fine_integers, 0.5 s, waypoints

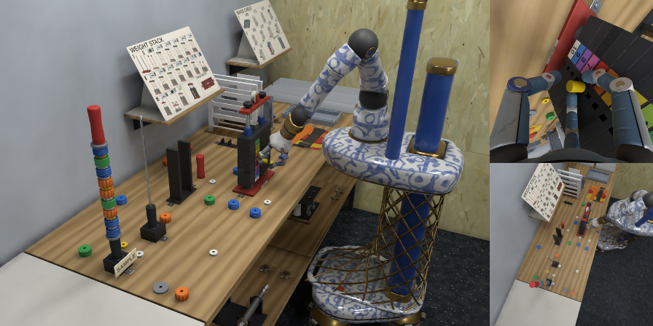R 389 267 110, 52 1 -86, 86 0 52, 36, tips 0 -25 146, 22 14 147, -22 14 147. Base. Camera -247 1770 955, 39 -80 -46, -90 -44 0
38884,26668,10995,19165,19157,5398,3605,0,-2537,14635,2240,1354,14681,-2247,1410,14692,0,0,0

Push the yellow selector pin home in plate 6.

34997,26561,15036,19167,19154,5398,3471,0,-2529,14637,2220,1225,14673,-2247,1310,14692,3,0,-2
